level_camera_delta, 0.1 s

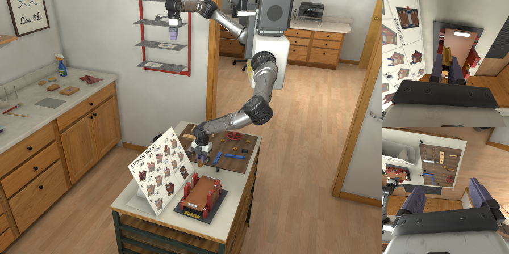R -95 496 1935, 0 100 0, 5 0 100, 94. L 65 991 1371, -1 100 1, 88 1 -48, 16. Base. Camera 1195, 0 50 86, 100 -1 0

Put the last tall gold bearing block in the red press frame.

R500500500 L467501454499496500484 B500500500
